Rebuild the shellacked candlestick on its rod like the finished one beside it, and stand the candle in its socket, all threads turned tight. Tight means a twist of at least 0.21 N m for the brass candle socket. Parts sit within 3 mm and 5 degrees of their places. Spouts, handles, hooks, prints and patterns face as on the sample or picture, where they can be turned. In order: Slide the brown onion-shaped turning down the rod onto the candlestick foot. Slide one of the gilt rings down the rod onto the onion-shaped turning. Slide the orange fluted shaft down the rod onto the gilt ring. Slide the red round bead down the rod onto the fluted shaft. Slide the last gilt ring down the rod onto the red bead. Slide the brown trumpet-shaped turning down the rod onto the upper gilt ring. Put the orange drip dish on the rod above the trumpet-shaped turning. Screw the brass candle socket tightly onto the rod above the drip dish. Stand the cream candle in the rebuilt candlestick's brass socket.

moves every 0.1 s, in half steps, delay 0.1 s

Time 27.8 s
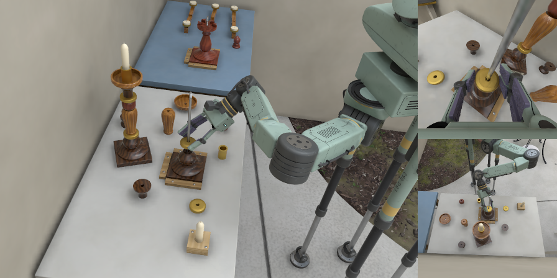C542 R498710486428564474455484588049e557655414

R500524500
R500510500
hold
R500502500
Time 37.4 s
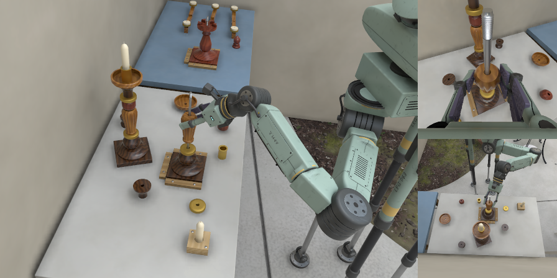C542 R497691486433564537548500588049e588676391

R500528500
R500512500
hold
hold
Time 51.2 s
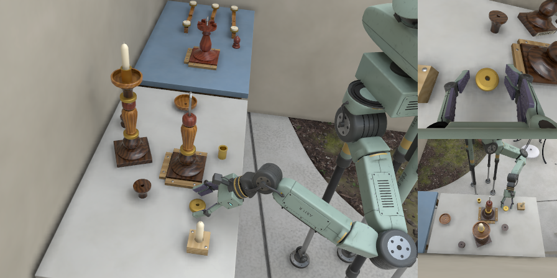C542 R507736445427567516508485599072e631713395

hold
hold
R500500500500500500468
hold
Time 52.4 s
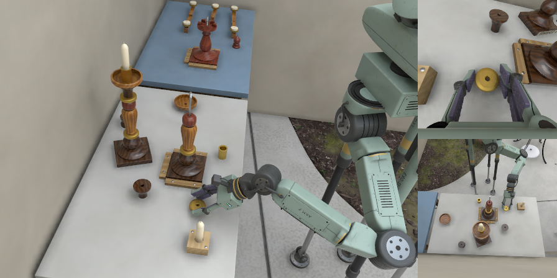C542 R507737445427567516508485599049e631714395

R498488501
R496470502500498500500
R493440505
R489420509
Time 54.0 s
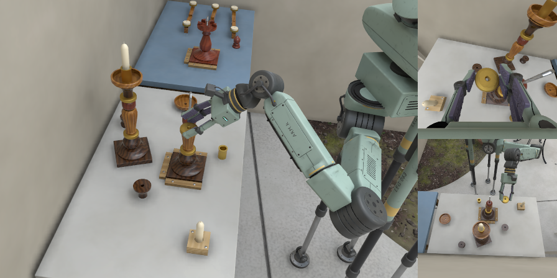C542 R497670461426567512501484599049e592668390

R501418569498494501500
R502436577499494503500
R502468575501494502500
R500496565500496500500
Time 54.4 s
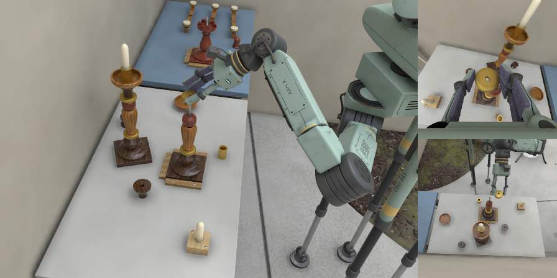C542 R498653475426567508497485599049e581650398

R498516542500496500500
R499518522
R499512509
hold
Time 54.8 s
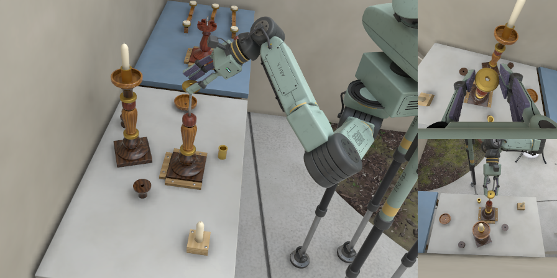C542 R497654485426566506494485599049e575644403

hold
hold
R502508499
R502514499
R500518500
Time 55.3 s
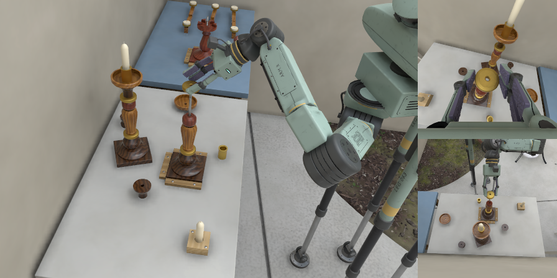C542 R497655486426567506495485599049e575645403

R500522500
R500532500
R500544500
R500562500
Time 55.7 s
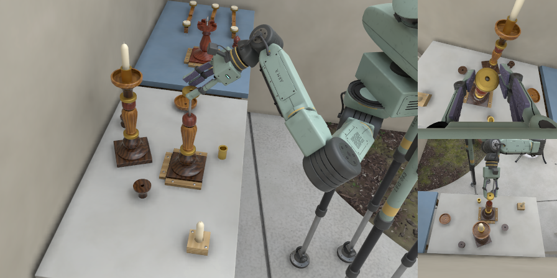C542 R498660486425566506494485599049e575647402

R500572500
R500564500
R500550500
R502532499
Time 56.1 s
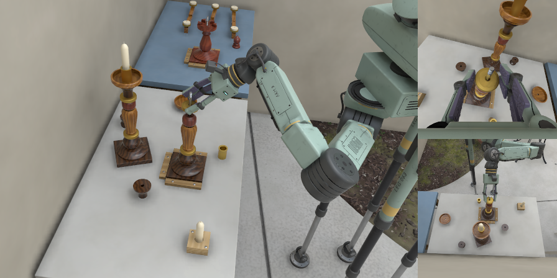C542 R497673486425566506495485599049e575654400

R502522499
R500510500
hold
hold
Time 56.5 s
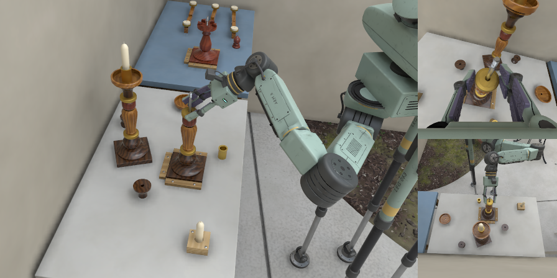C542 R497678486425566506495485599049e576656399

R500502500500500500521
hold
hold
hold
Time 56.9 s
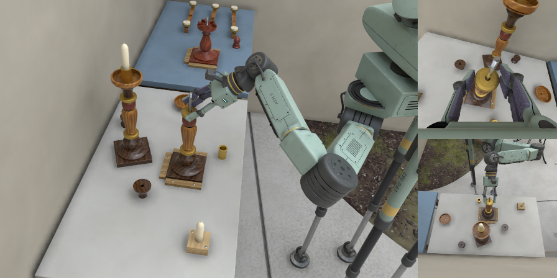C542 R498678486425566506495485599054e576656399

hold
hold
hold
hold
R513500499
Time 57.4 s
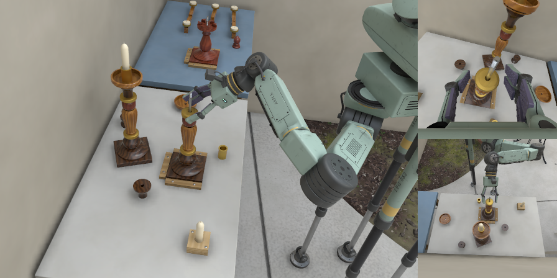C542 R497678486425566506495485599070e575656399

R526500495
R547494482499502498500
R559490466498504494500
R552496439498504490500
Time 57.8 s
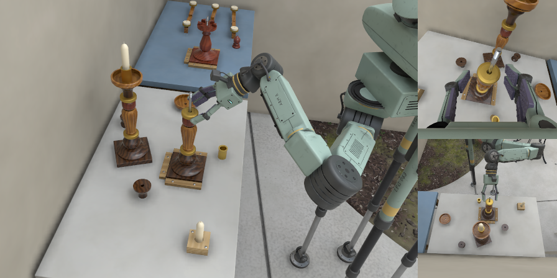C542 R503678484426567507495485599070e579656397

R530510418496504486506
R499530411495504489500
R470544419495502493500
R447556436496498500500
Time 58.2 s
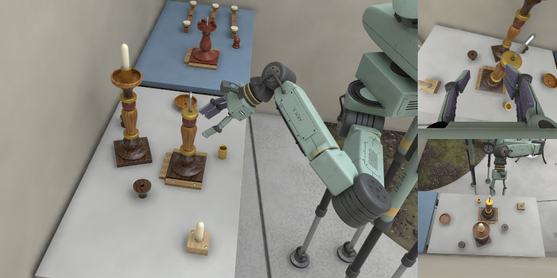C542 R509680469431572507497487599070e594663390

R431564449497496503500
R425566467499496507500
R421566477497498508500
R420566486498498510500
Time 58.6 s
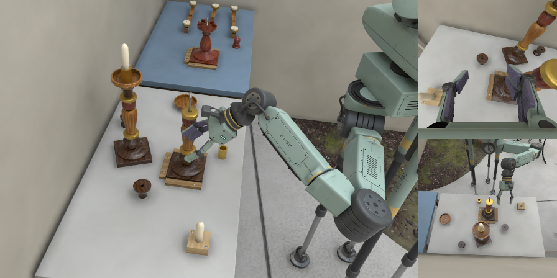C542 R496692458430571505496489599076e596673389

R420568491498498510500
R424566495498498510500
R430564499499498509500
R442558501499500509500
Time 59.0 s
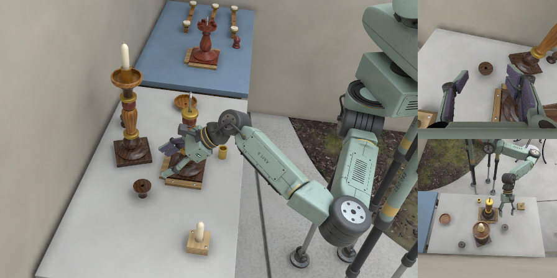C542 R480707455426567503495491599076e589682391

R456550504
R473534503
R486522502
R494510501
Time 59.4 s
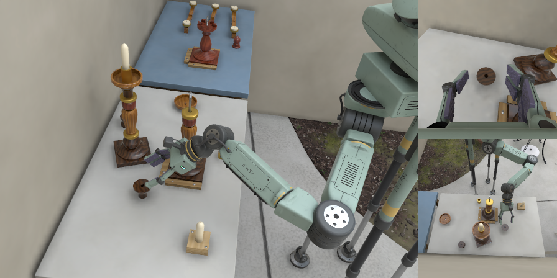C542 R470717455424564503496491599076e584689394

hold
hold
hold
R496510500
R489522500
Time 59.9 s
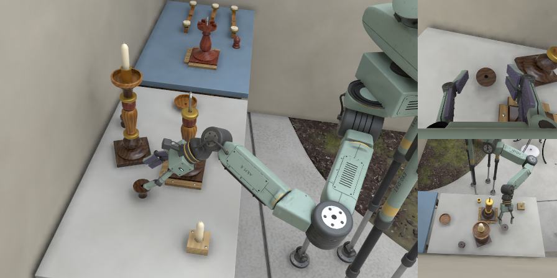C542 R469718455423564503496491599076e584690395

R483536501
R481542502
R481540502
R485536500
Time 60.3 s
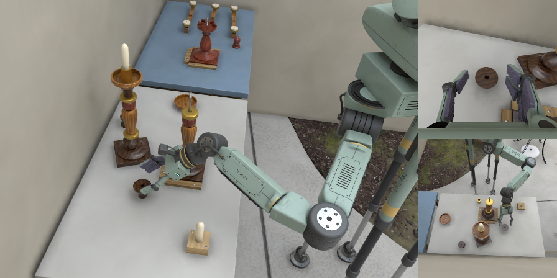C542 R466725456423564503496491599076e582694396

R489524500
R494514501
R496506502
hold
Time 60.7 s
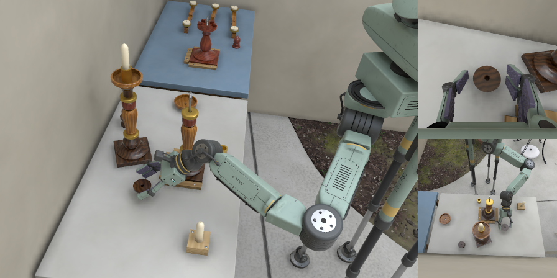C542 R464731456423564503496491599076e581697398

R500500500
R499500498500500500468
hold
R500500500
